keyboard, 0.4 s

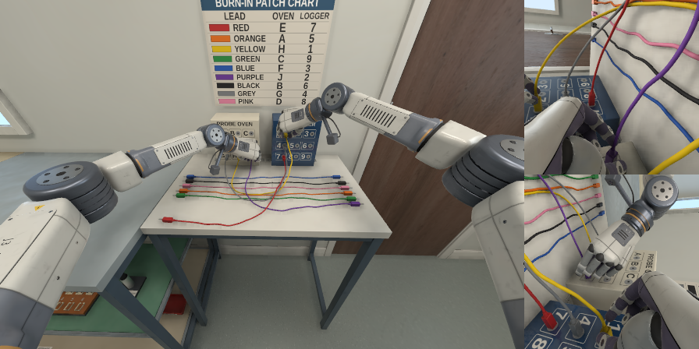R 89 245 612, -6 71 70, -100 0 -8, 7, tips 15 31 124, 15 62 125, 6 44 74, -10 41 66, -22 39 60. L -41 354 625, 9 71 70, -99 0 12, 9, tips 14 -29 125, 16 -62 125, 6 -44 71, -10 -41 63, -22 -39 58. Base. Head 0 34. Camera 400, 0 56 83, 100 0 0

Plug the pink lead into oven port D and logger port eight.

R> r2 s1 L> r2 s2 x2 thumb 1 -1 0 middle 0 0 1 ring 0 0 2
